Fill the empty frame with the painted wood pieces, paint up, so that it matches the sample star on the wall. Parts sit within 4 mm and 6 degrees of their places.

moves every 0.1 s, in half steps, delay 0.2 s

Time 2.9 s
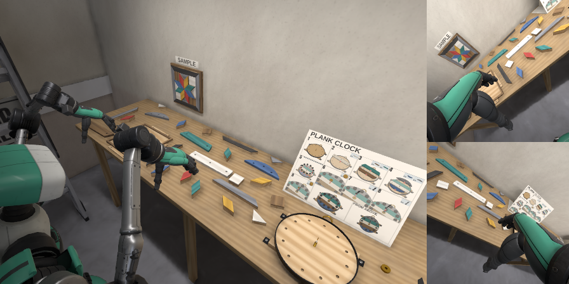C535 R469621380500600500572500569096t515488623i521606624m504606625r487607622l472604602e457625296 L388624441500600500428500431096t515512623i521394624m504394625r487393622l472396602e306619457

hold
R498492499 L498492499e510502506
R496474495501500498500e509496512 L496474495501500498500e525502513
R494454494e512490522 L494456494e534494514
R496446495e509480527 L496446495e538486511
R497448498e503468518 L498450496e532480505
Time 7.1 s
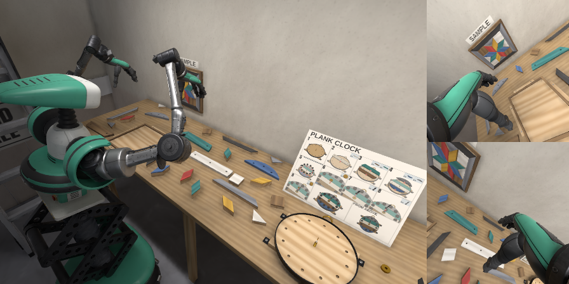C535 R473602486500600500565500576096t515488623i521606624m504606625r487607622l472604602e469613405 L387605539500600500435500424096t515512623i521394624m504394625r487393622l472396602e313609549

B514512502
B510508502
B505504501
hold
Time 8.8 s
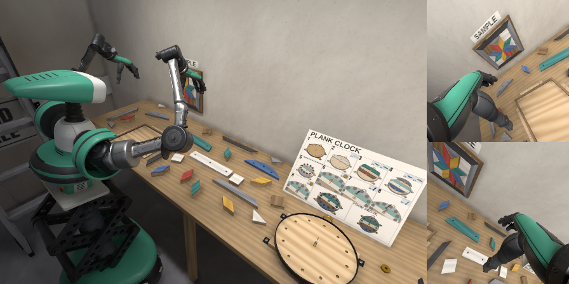C535 R473602497500600500565500576096t515488623i522605624m504606625r487591623l472598605e470613418 L386605550500600500436500424096t515512623i521394624m504394625r487393622l472396602e312609561

Rl502489465
Rr500500492l500501484
Rl501500497
Rr500500499l500500498
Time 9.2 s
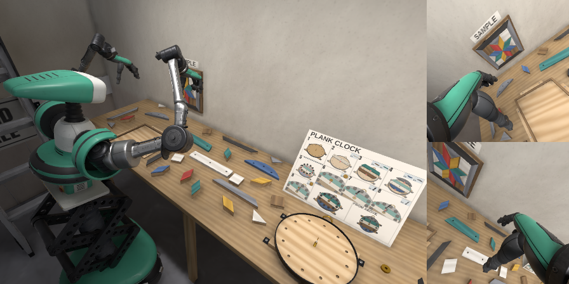C535 R473602497500600500565500576096t515488623i524605624m506606625r490540569l479538565e470613418 L386605550500600500436500424096t515512623i521394624m504394625r487393622l472396602e312609561

R496500502502500504500
R492502509506500509500
R487504518512502515500
R478506524515502521500e501504491
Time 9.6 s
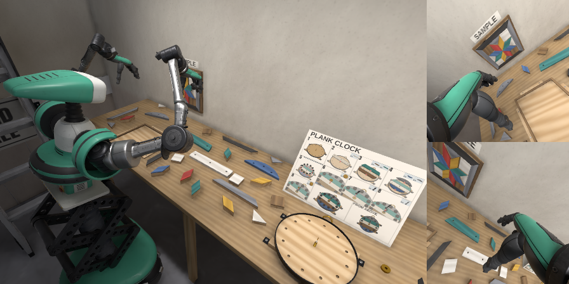C535 R473602497499600500565500576096t515488623i524605624m506606625r490540566l479539561e470613418 L386605550500600500436500424096t515512623i521394624m504394625r487393622l472396602e312609561

R471506529520502529500e501506487
R464502532524504538500e503512488
R459500536527506547500e504514490
R453492539528508557500e503514488
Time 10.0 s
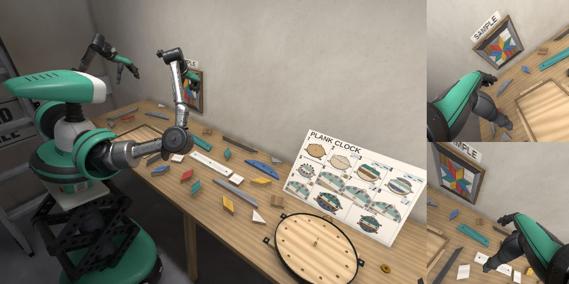C535 R468603502485598511565502576096t515488623i524605624m506606625r490540566l478539560e470614417 L386605550500600500436500424096t515512623i521394624m504394625r487393622l472396602e312609561

R446486538529510567500e502514485
R445472536529514579500e501514479
R447460533527516589500e502520478
R454446528524518602500e503522476
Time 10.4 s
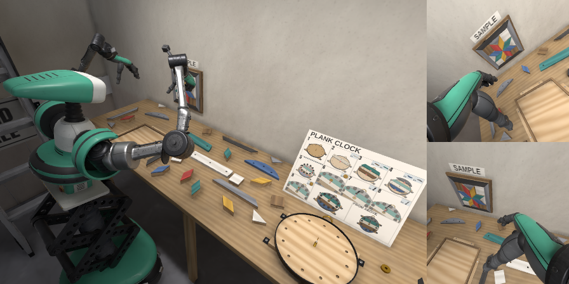C535 R457601511450581530566514573096t515488623i524605624m506606625r490540566l478539560e471617415 L386605550500600500436500424096t515512623i521394624m504394625r487393622l472396602e312609561

R466432521521518614500e502522478
R485420517515518624500e501522475
R510412511511518636500e500520474
R539412505505516644500e499522471
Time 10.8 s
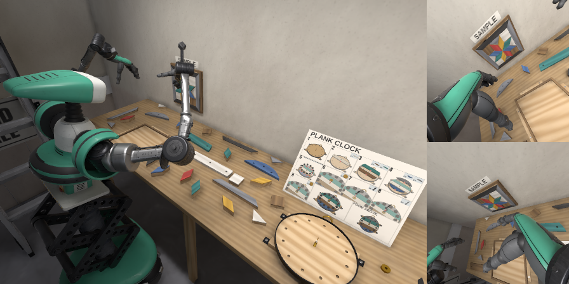C535 R446589518416524548554546570096t515488623i524605624m506606625r490540566l478539560e471621411 L386605550500600500436500424096t515512623i521394624m504394625r487393622l472396602e312609561

R569418498500514653500e497520470
R597434494497510658500e497524470
R626456490496506664500e496522469
R647486490497504669500e494520468
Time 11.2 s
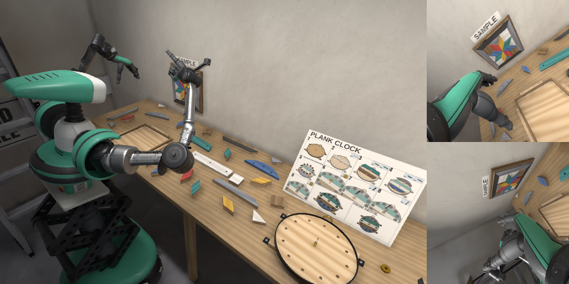C535 R453568520441444558497573568096t515488623i524605624m506606625r490540566l478539560e471625405 L386605550500600500436500424096t515512623i521394624m504394625r487393622l472396602e312609561

R660518483499502673500e492518467
R662554477502502673500e493518470
R657588474506502673500
R644618471512504672500
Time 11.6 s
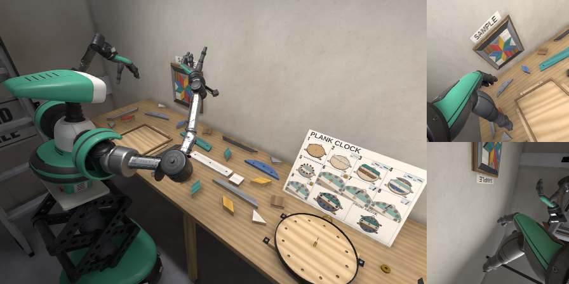C535 R486562518531427562431528567096t515488623i524605624m506606625r490540566l478539560e470629399 L386605550500600500435500424096t515512623i521394624m504394625r487393622l472396602e312609561

R626644463516510669500e488512467
R607660448515520662500
R592658423510534640500
R583656396496542613500
